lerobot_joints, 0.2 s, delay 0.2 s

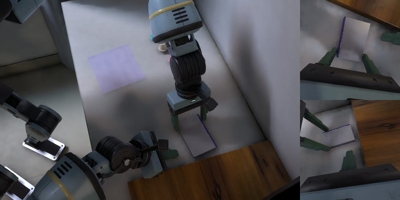R joints 104 -1 -91 69 37 -40 40, 628 175 21, 50 54 -68, 74 -68 1, 0. L joints -39 137 46 89 100 -37 1, 627 290 22, 23 -19 -95, -62 -79 0, 80. Torso joints 184. Camera 705 -94 809, -24 43 -87, 88 48 -1
{"right_j1.pos": 104.5, "right_j2.pos": -1.2, "right_j3.pos": -90.7, "right_j4.pos": 68.9, "right_j5.pos": 37.3, "right_j6.pos": -40.4, "right_j7.pos": 39.8, "right_grip.pos": 0, "left_j1.pos": -38.9, "left_j2.pos": 136.7, "left_j3.pos": 45.9, "left_j4.pos": 88.8, "left_j5.pos": 100.3, "left_j6.pos": -36.6, "left_j7.pos": 1.1, "left_grip.pos": 73, "t1.pos": 184.3}

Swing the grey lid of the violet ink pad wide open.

{"right_j1.pos": 104.5, "right_j2.pos": -1.2, "right_j3.pos": -90.7, "right_j4.pos": 68.9, "right_j5.pos": 37.3, "right_j6.pos": -40.5, "right_j7.pos": 39.8, "right_grip.pos": 0, "left_j1.pos": -39.7, "left_j2.pos": 135.5, "left_j3.pos": 47.8, "left_j4.pos": 88.5, "left_j5.pos": 103.8, "left_j6.pos": -37.7, "left_j7.pos": -2.7, "left_grip.pos": 61, "t1.pos": 184.3}
